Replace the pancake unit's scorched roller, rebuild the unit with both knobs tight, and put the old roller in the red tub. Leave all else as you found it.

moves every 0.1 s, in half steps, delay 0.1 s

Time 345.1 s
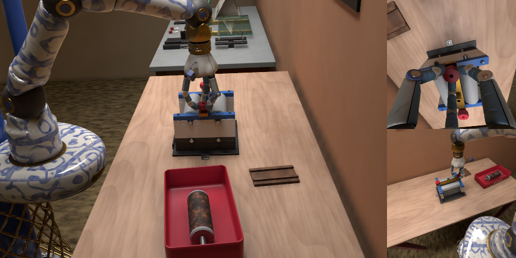C526 R497618527500600500448500585025t500479646i517511646m482512646e423535501

R500498500500612500500
R500498500500612500500
R500498500500612500500
R498498499500612500500
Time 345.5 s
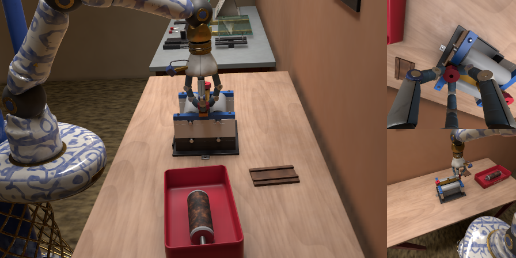C526 R498618527500600500526500597025t500479646i517511646m482511646e422533506

R498498499500612500500
R500498500500612500500
R500498500500612500500
R497498501498612499500
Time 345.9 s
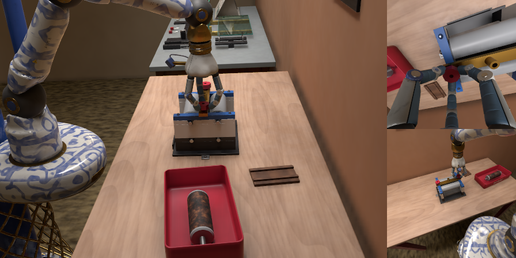C526 R498618527499600500588500547025t500479645i517511646m482512646e421532511

R497498501498612499500
R497498501501612498500
R500498500501612498500
R500498500500612500500
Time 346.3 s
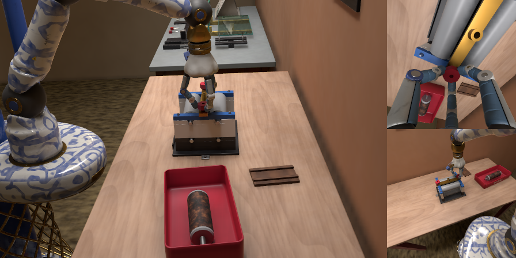C526 R498618527500600500595500469025t500479645i517511646m482512646e420531515

R499498502500612500500
R497498501500612500500
R497498501501612498500
R499498502501612498500
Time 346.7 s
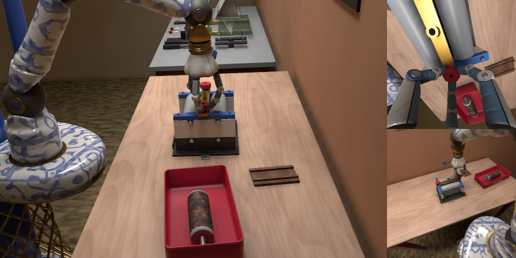C526 R498618527500600500542500409025t500479645i517511646m482512646e420531519

R499498502500612500500i463476467m537475467
R499498502500612500500
R499498502500612500500
R499498502501610498500
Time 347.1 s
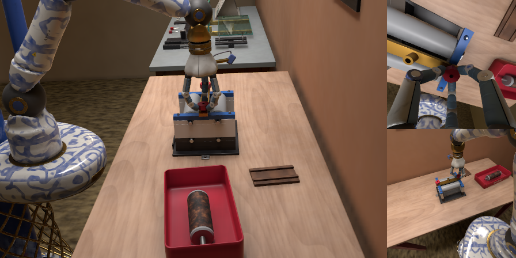C526 R497618527500600500463500407025t500479645i517511646m482511646e420531523

R499498502501610498500
R499498502501612498500
R499498502500608500500
R499498502500588500500
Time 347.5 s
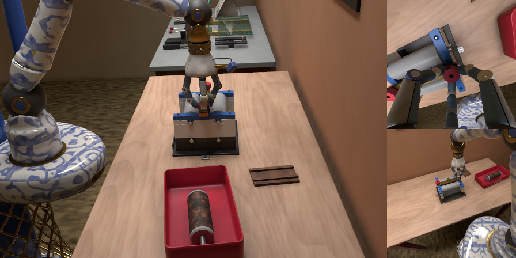C526 R497618527500600500408500462025t500479645i517511646m482511646e420531526

R499498502500562500500
R500496500500532500500
hold
hold
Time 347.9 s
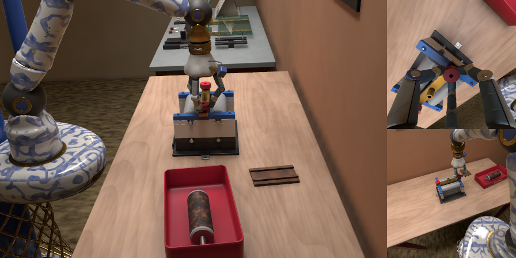C526 R497618527500600500401500490025t500479645i518511646m482511646e420531528

R500498500500502500500t500525486i470481478m529480478e499502509
R499498502501504498500t500509497i489493495m511492495e497502515
R499498502500504500500t500499500i501500500m500500501
R499500502500498500500t500499500m499501500
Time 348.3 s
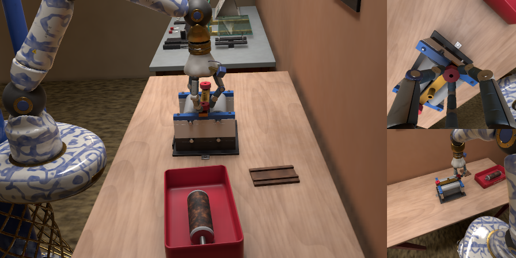C526 R497618527500600500400500492028t500477646i519511647m481512647e420531530

R500502500500480500500t500499499i500501499m499501499
R500502500500456500500t500499499i501501499m498501499
R500500500500426500500t500495500i505503500m495503500
R500500500500400500500t500494500i506503500m495502500
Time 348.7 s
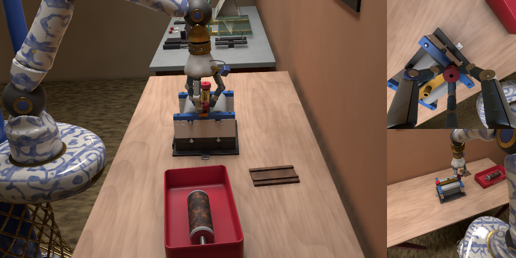C526 R497618527500600500407500463034t500474646i521514646m479513646e420531528

R500500500500388500500t500496501i506502500
R500500500500386500500t500499501i502501500
R500498500500386500500
R501498498500386500500i499499500
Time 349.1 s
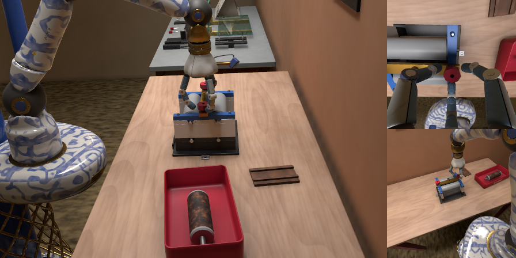C526 R497618527500600500464500407043t500471647i526515646m475515646e420531525

R500500500500384500500
R500500500500386500500
R500498500500388500500
R501500498497388501500
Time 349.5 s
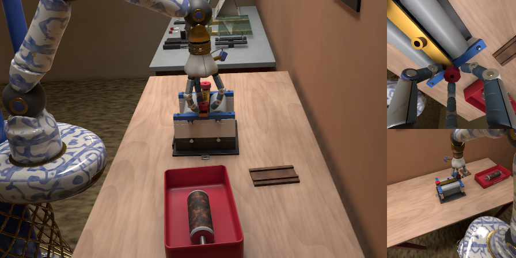C526 R497618527500600500544500410042t500471647i525515646m475515646e420531521

R500500500497386501500
R500500500500386500500
R498498499502386501500
R498500499499384502500
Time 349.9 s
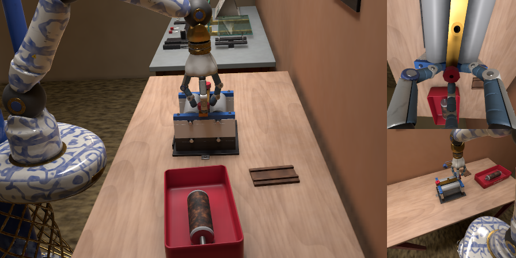C526 R497618527500600500596500472042t500471647i525515646m475515646e420531518

R500500500499386502500
R500500500500386500500
R500498500500386500500
R500498500500386500500
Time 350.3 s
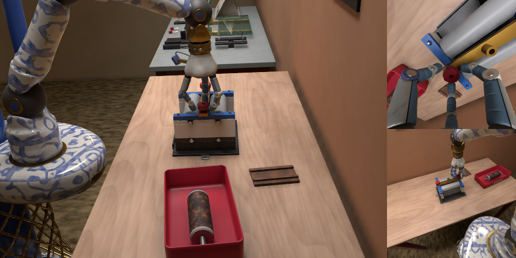C526 R497618527500600500585500553042t500471647i525514646m475515646e420531514

R500500500499386502500
R500500500499386502500
R500500500500386500500
R500500500500386500500
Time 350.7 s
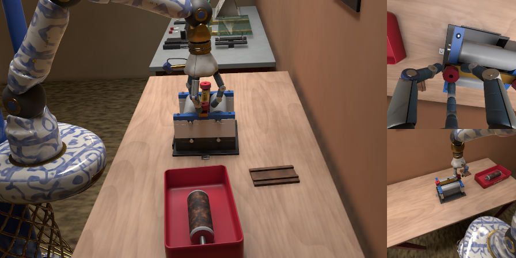C526 R497618527500600500519500598042t500471647i525514646m475515646e421532510

R500498500500386500500
R500498500500386500500
R500500500500386500500
R500500500500386500500
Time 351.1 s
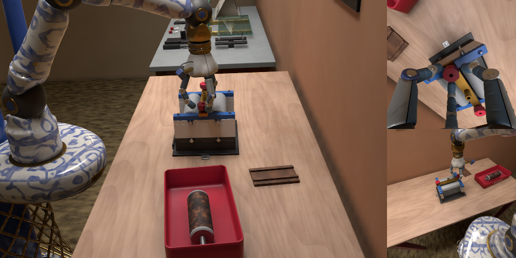C526 R497618527500600500441500580042t500471647i525514646m475515646e422534506

R500500500498386499500e506510468
R498500499498386499500
R499500497500386500500
R500500500499390502500
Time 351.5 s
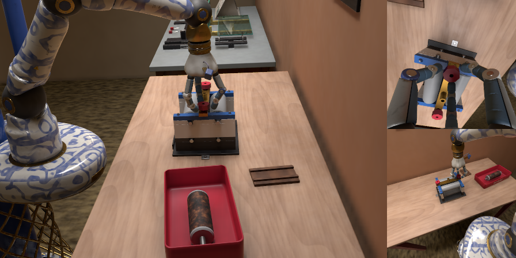C526 R497618527500600500401500510042t500471647i525514646m475515646e423536499

R500500500499412502500
R500500500500438500500e512524460
R500498500500468500500
Re506514480
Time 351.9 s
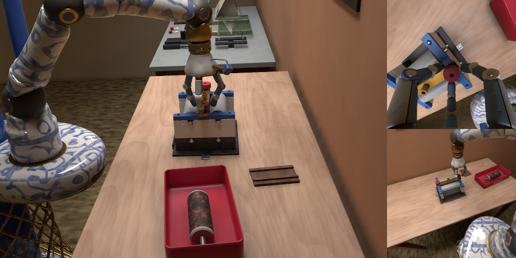C526 R497618527500600500407500463042t500471647i525514646m475515646e425540493

R499500502500498500500
hold
hold
hold
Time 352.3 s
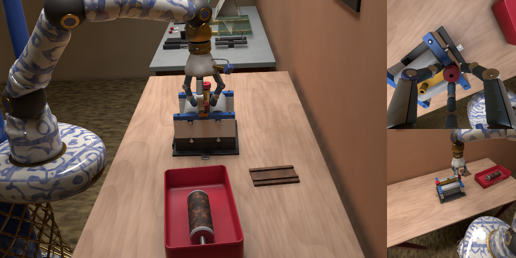C526 R497618527500600500407500462042t500471647i525514646m475515646e425540492

R500500500500504500500t500503500i498499500m502499500
R500500500500506500500t500505500i496498500m504498500e502504494
R500500500500506500500t500505500e503508488
R499500497500506500500t500505500i496498500m504498500e503508488
R500500500500510500500t500505500i496498500m504498500
